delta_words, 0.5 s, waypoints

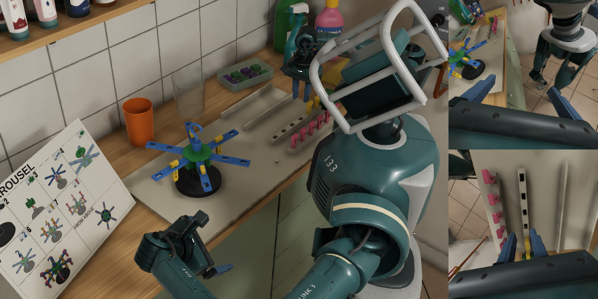R 246 953 1446, 1 100 -1, -82 1 57, 29. L -27 907 781, 53 59 61, 48 38 -79, 110. Base. Camera 1091, 0 63 78, 100 0 0

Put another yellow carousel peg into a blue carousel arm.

R right 43 down 34 away 55 tipaway 1 cw 8 L up 1 B500500500
